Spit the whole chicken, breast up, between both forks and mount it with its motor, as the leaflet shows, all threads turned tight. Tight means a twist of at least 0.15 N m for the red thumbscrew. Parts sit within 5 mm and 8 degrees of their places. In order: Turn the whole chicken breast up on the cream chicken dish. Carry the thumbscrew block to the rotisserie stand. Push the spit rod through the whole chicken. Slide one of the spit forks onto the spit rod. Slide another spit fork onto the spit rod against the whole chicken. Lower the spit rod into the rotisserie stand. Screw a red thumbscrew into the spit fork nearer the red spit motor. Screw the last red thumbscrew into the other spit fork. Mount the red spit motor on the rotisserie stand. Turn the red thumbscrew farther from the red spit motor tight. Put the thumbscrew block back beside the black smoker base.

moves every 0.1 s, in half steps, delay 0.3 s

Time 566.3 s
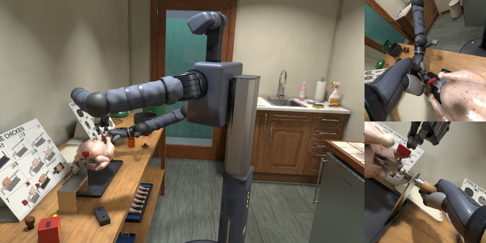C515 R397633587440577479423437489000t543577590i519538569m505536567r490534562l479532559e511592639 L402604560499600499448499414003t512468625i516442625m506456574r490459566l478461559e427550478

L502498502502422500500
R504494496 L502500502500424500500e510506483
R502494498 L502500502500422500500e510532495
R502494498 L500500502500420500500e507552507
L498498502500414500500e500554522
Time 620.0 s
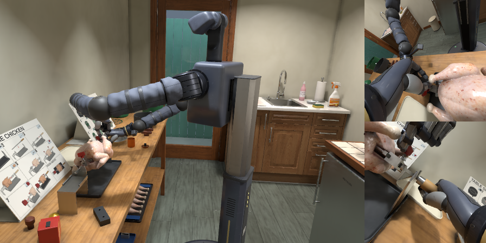C515 R395635587449584485417447486000t550580585i520539567m504538567r490533560l480532558e503581642 L404610559503600499417501444000t519464624i516440626m506456574r490459566l478461559e426556486

L491504509502514502500t484515501
L493502507502512500500t488515501
L494500505500514500500
L494500505500514500500t492515502
L493500507502512500500t493515502e496490517
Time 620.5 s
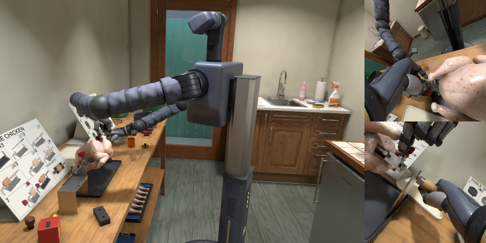C515 R395635588449584485417447486000t550580585i520539567m504538567r490533560l480532558e503581642 L404611560503600499408502462000t511463623i516440626m506456574r490459566l478461559e425556493

L493500507502512502500t495515502
L492502505500512502500t495516502
L492502505500512500500t496516502
L492502505502512500500
L492502505502512502500t496516503
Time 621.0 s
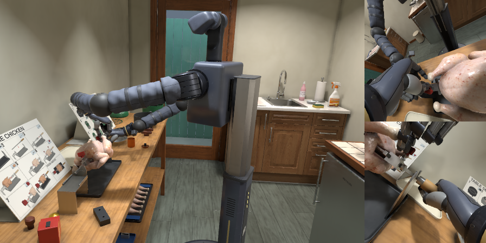C515 R395635588448584485417447486000t550580585i520539567m504538567r490533560l480532558e503581642 L404611560503600499404502473001t511465624i516440626m506456574r490459566l478461559e424555496

Lt496516503
L492502503500502500500t497517502
Lt497517502
hold
L494498503t498517502
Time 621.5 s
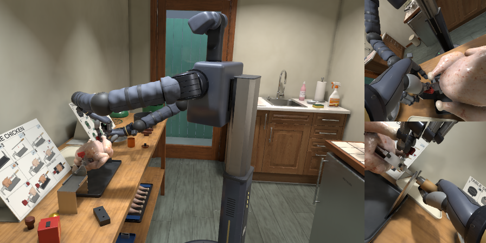C515 R395635588449584485417447486000t550580585i520539567m504538567r490533560l480532558e503581642 L404610560502600499402502481001t513465625i516440626m506456574r490459566l478461559e424554499

L498486504
L501472506500498502500t498517502
L501466506500490502500t498514501
L499466506502482500500t498510501
L498472504502474500500t498505500
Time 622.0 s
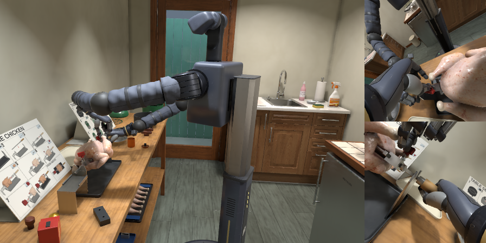C515 R395635588448584485417446486000t550580585i520539567m504538567r490533560l480532558e503581642 L405609560503600498402502481006t514470625i516440626m506456574r490459566l478461559e424554499

L498480502500470500500t499498500
L500484502500468500500t502489499
L502484502500468500500t502488498
L502484500502468500500t502490498e502490466
L500488500502474500500t501495499
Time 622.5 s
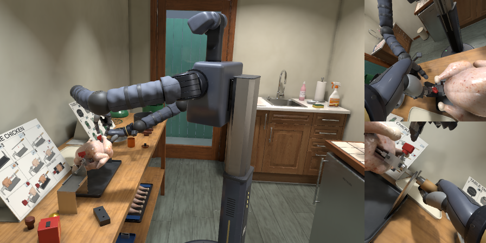C515 R395635588447584485417446486000t549580585i520539567m504538567r490533560l480532558e503582642 L404602561502600499408502461014t513478626i516440626m506456574r490459566l478461559e424552493

L500492502500486500500
hold
L500500502500498500500
hold
hold
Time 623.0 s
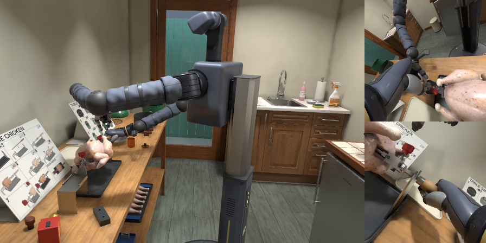C515 R395635588447583485418445486000t549580585i520539567m504538567r490533560l480532558e504582642 L405599561502600500419502442003t515466624i516440626m506456574r490459566l478461559e425551485

hold
R500500500490496505500 L487500495500468502500t500506500i499494500
R500498500491496509500 L477502492498434504500
R500498500491496511500 L483500492498422504500
R498498498489496511500 L494500497500420502500i500498500
